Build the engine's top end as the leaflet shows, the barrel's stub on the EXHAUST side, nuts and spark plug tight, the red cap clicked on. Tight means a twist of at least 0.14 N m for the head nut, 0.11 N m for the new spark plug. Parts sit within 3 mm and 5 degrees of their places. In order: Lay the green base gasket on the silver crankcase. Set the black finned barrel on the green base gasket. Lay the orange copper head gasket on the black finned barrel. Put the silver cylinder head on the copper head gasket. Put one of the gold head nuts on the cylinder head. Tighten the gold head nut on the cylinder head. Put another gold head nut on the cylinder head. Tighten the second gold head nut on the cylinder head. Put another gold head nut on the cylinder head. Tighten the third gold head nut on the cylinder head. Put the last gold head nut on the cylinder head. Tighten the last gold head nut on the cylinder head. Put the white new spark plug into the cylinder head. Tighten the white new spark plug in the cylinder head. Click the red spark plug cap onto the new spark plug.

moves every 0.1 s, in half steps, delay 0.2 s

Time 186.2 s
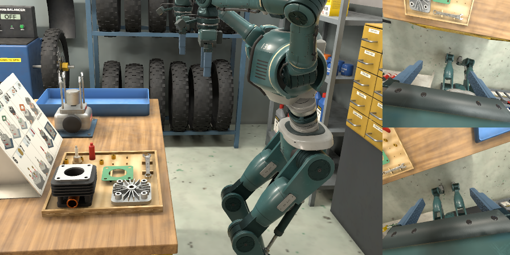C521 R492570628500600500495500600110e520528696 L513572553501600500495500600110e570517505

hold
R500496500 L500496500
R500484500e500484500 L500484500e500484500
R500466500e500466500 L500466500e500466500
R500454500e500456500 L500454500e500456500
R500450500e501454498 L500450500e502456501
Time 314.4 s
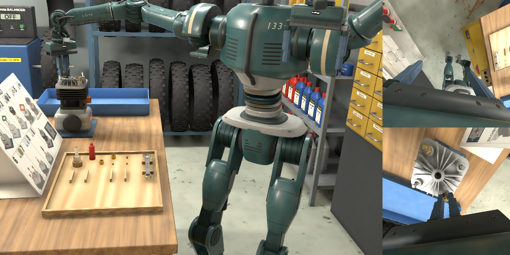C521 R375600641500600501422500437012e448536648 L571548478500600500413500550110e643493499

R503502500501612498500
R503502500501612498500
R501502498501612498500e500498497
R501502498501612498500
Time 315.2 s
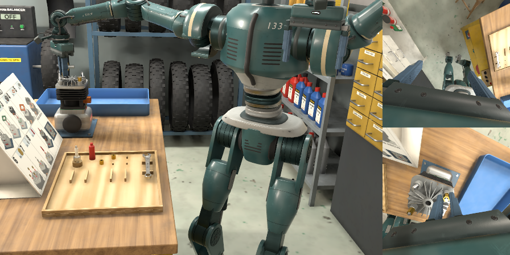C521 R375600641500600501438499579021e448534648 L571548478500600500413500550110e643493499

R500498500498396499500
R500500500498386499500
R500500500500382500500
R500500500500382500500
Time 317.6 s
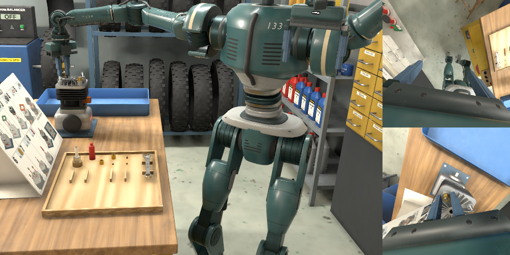C521 R375600641500600501560499580022e449539649 L571548478500600500413500550110e643493499

R500500500500472500500
hold
hold
hold
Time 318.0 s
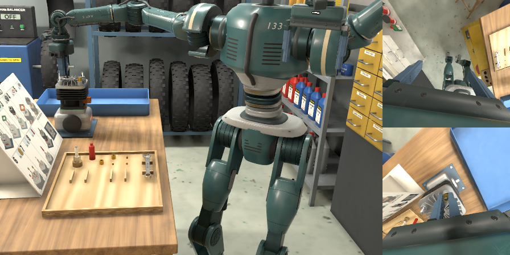C521 R375600641500600501522499598012e449538649 L571548478500600500413500550110e643493499

hold
R500500500500544500500
R500500500500590500500e502504501
R500500500500606500500
R500500500500608500500
R500500500500608500500
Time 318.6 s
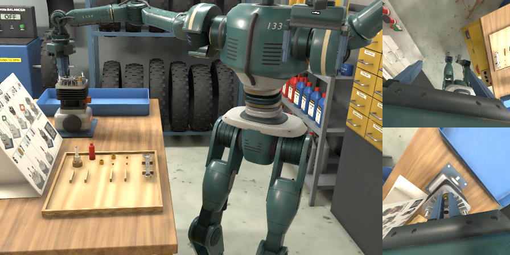C521 R375600641500600501552499586012e449539649 L571548478500600500413500550110e643493499

R500500500503606500500
R500500500503606500500
R502500501500608500500e500504503
R502500501500608500500
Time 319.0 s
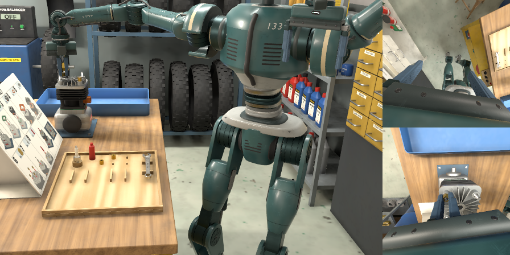C521 R375600641500600501597499522012e449538649 L571548478500600500413500550110e643493499

R502500501500608500500
R502500501501608498500
R502500501501606498500
R502500501503608500500
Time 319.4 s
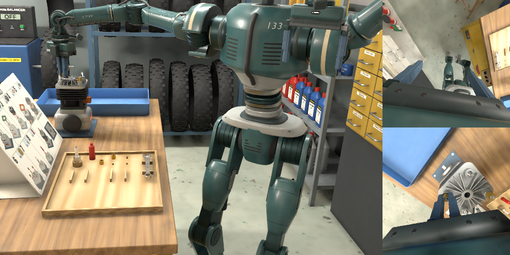C521 R375600641500600501583500445012e449538649 L571548478500600500413500550110e643493499

R502500501503608500500
R503500500501608498500
R503500500500604500500e499502502
R503500500500582500500
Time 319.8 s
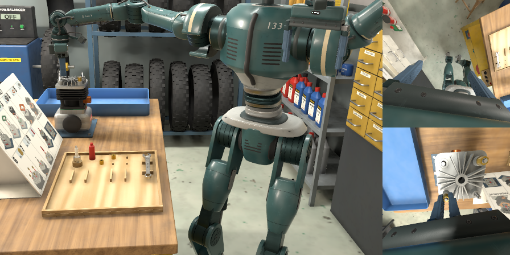C521 R375600641500600501518501402012e448537648 L571548478500600500413500550110e643493499

R503500500501560498500
R503500500501552498500
R503500500500550500500
R503500500500548500500
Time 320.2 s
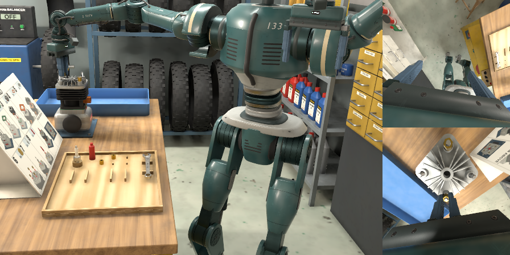C521 R375600641500600501457501410012e448537648 L571548478500600500413500550110e643493499

R503500500501546498500
R503500500501536498500
R503500500501524498500
R503500500501518498500
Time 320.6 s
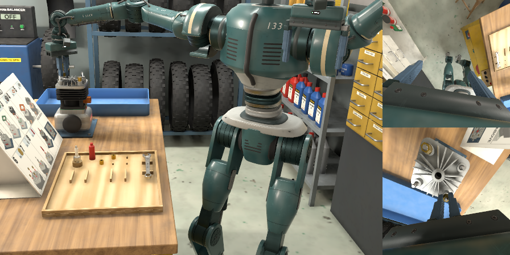C521 R375600641500600501427501431012e448536648 L571548478500600500413500550110e643493499

R500500500500496500500
hold
hold
R500500500500498500500
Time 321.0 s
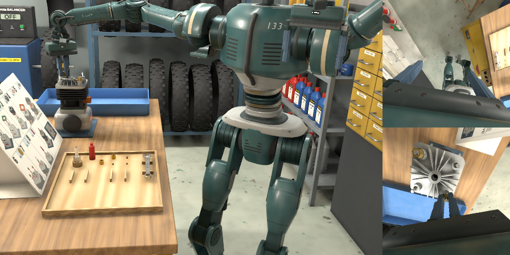C521 R375600641500600501421501439012e448536648 L571548478500600500413500550110e643493499

hold
R500500500500504500500
R500500500500520500500
R500500500500536500500
R500500500500542500500
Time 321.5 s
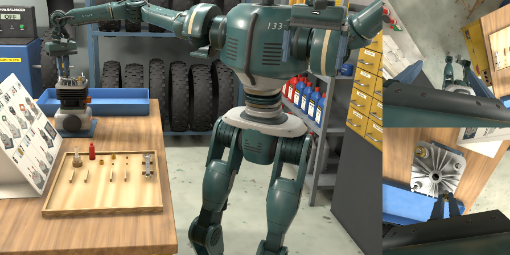C521 R375600641500600501422501438012e448536648 L571548478500600500413500550110e643493499

R500500500500536500500
R500500500500522500500
hold
hold
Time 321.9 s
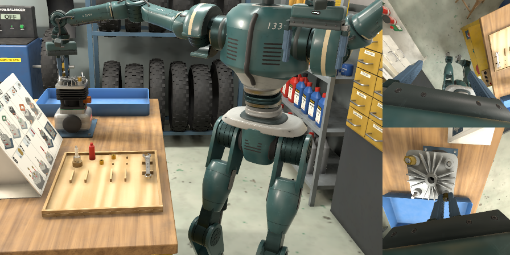C521 R375600641500600501408500461012e448535648 L571548478500600500413500550110e643493499

R500500500500500500512
hold
hold
hold
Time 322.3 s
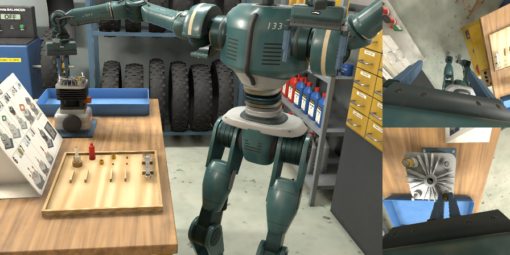C521 R375600641500600501407500464014e448535648 L571548478500600500413500550110e643493499

R500498500
R500482500
R501458498
R517448480500476500500
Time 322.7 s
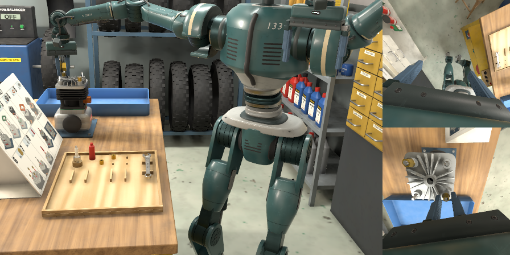C521 R375600641500600501407500464024e448535648 L571548478500600500413500550110e643493499

R541452453500444500500
R559474429500416500500e534480531
R570502415500398500500e531492529
R574526408498392499500
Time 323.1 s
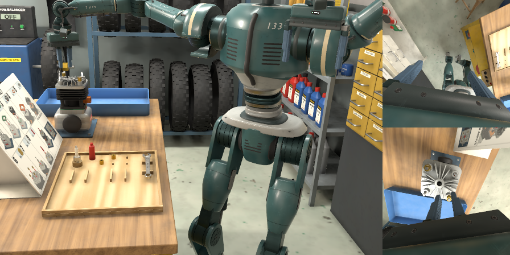C521 R378591636500600501416500446024e452531651 L571548478500600500413500550110e643493499

R574536408498390499500
R573542410498388499500
R572546411498388499500
R571550413498390499500e489516495
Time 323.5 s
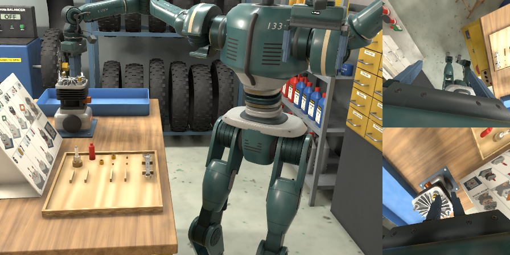C521 R396595614499600501490501401024e457529656 L571548478500600500413500550110e643493499

R570552415497390500500e482524490
R570552415497390500500
R573552414498390499500
R571552416498390499500
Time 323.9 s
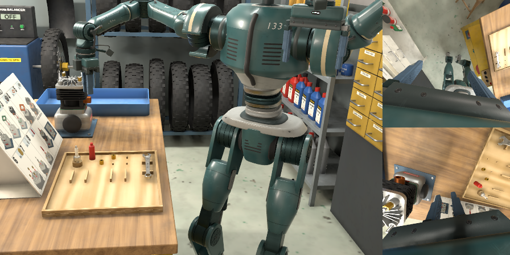C521 R409605598499600500559501420024e455532654 L571548478500600500413500550110e643493499

R570550415500390500500
R570550415500390500500
R569550416498392499500
R557554430498410499500
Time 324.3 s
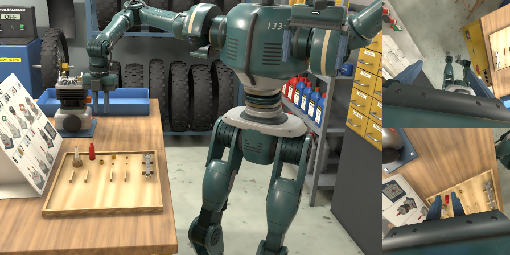C521 R426618576500600500600500501024e446538646 L571548478500600500413500550110e643493499

R540556450499436502500
R525548471499462502500
R511534488498484499500
R502520497
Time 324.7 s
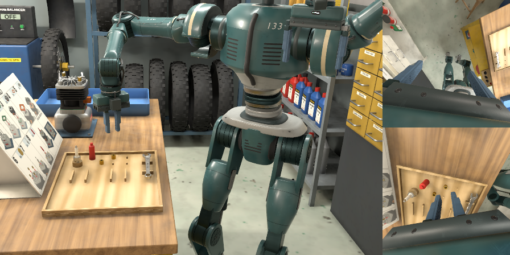C521 R437630563500600500582500557024e438549634 L571548478500600500413500550110e643493499

R500512500500500500500
R499506502
hold
hold
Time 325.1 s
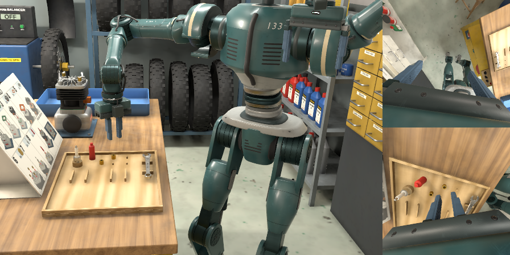C521 R438634562500600500579500561024e437551632 L571548478500600500413500550110e643493499

R500500500
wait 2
R497518498500498500500
R495536497500494500500
R495548497500494500500
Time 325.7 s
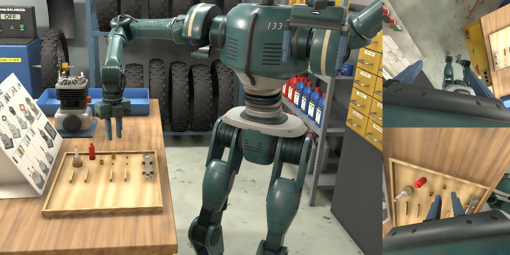C521 R437634562500600500580500561024e437552632 L571548478500600500413500550110e643493499

R496552499500496500500
R498550499
R498542499
R500530500
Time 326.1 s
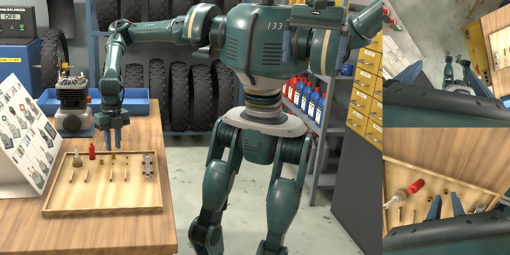C521 R436645562500600500577500563024e436556629 L571548478500600500413500550110e643493499

R500518500
R501510498
R500506500
hold
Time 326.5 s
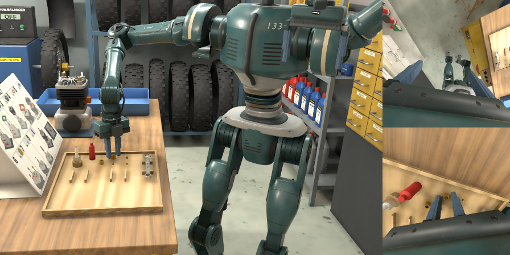C521 R436651561500600500577500564024e436559626 L571548478500600500413500550110e643493499

R500502500500500500476
hold
R500500500
hold
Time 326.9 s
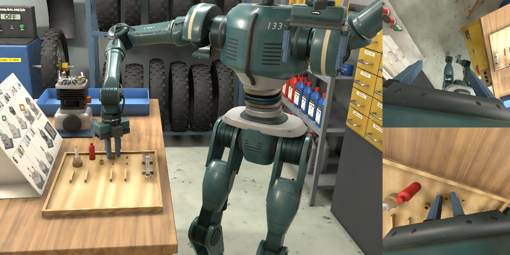C521 R436651561500600500577500563018e436559626 L571548478500600500413500550110e643493499

hold
hold
R500476500
R498448503
R494426513500496500500
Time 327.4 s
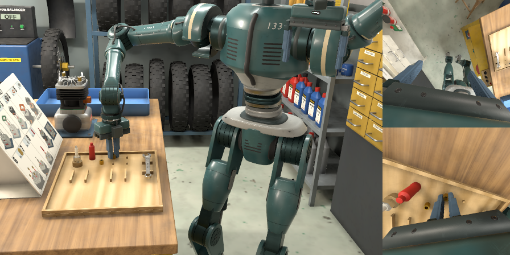C521 R437651562500600500577500563012e436559626 L571548478500600500413500550110e643493499

R485414528500492500500
R471412548500486500500
R463420567500482500500
R456428579500478500500e545440568
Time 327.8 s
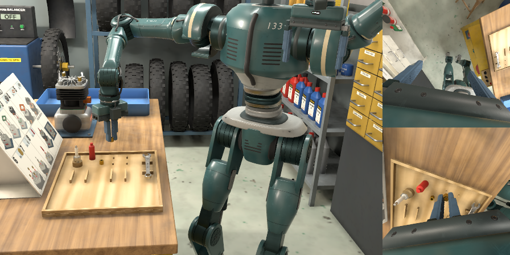C521 R434634566500600500575500567012e438551633 L571548478500600501413500550110e643493499

R453434584501476498500
R450436585501476498500
R452436586500474500500
R450434585500474500500
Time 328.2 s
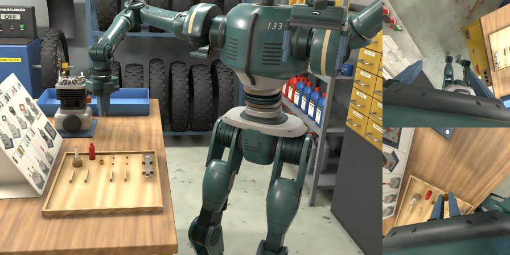C521 R425618583501600500563500578012e447537647 L571548478500600500413500550110e643493499

R451434588500474500500
R451436588502474501500
R451438588502476501500e536488525
R447444590502476501500e528496520
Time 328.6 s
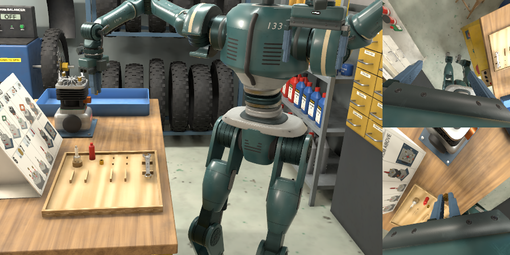C521 R414604602501600500547500588012e459529657 L571548478500600501413500550110e643493499

R446452594500474500500e520498514
R444464597500472500500e511500508
R445476596502474501500e505502503
R453488584502478501500e496508499
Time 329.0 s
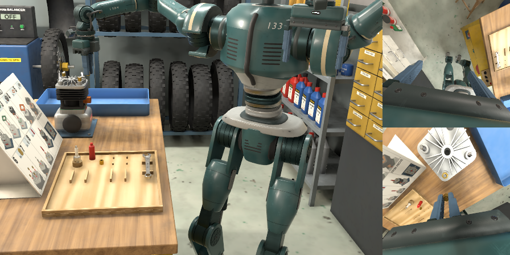C521 R403592623501600500530500596012e465527661 L571548478500600500413500550110e643493499

R462496568502482501500
R472500546502488501500
R483502527502494501500
R492502514502496501500
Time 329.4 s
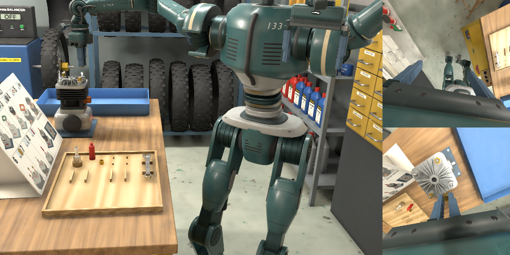C521 R395589638501600500516500599012e465528662 L571548478500600501413500550110e643493499

R496502509
hold
hold
hold
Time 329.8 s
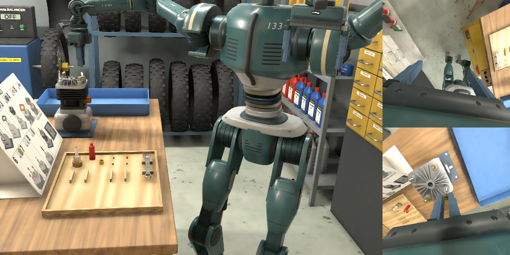C521 R392590643500600501512499599012e464528661 L571548478500600500413500550110e643493499

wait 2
R500502500
R500506500
R502508501
R503510500
R502510501
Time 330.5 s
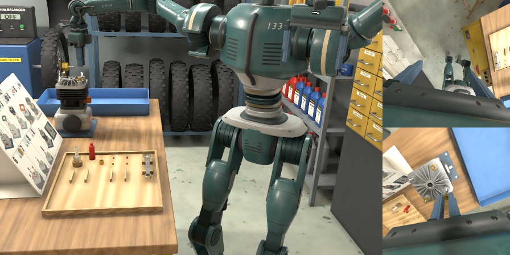C521 R392590643500600501512499599012e464529661 L571548478500600500413500550110e643493499

R502510501
R500510500
R500510500
R500510500
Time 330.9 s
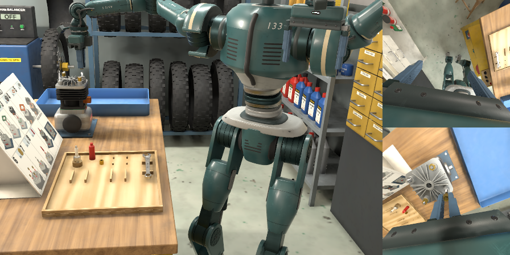C521 R393593643500600501512499599012e464529661 L571548478500600500413500550110e643493499

R500510500
R500510500
R500510500
R500510500
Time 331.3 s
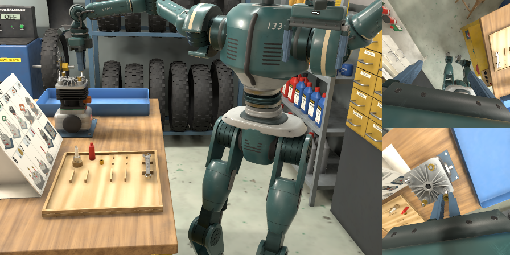C521 R393595643500600501512499599012e464529661 L571548478500600500413500550110e643493499

R500512500
R500512500
R500510500
R500510500
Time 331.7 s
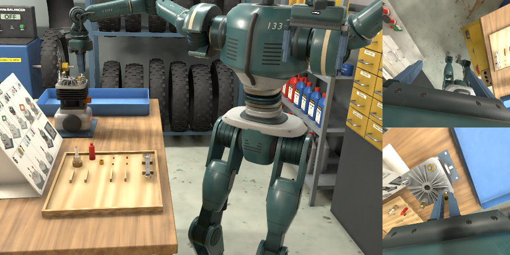C521 R393597643500600501512499599012e464530661 L571548478500600500413500550110e643493499

R501510498
R500500500
hold
hold
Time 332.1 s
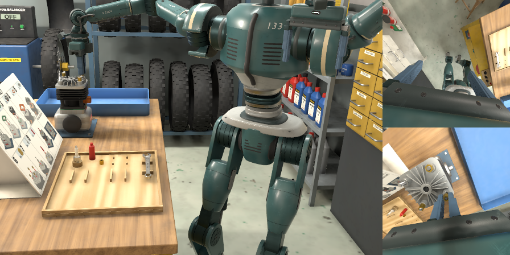C521 R393599643500600501513499599012e464530661 L571548478500600500413500550110e643493499

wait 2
R501500498
hold
R501500498501532498500
R501500498501578498500
R501500498500604500500
R501500498500610500500e498490496
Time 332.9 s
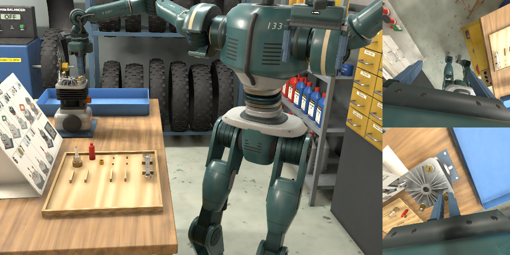C521 R393599643500600501522499598012e464530661 L571548478500600500413500550110e643493499

R501500498500612500500
R501500498500612500500
R501500498501610498500
R501502498503612500500e497490493
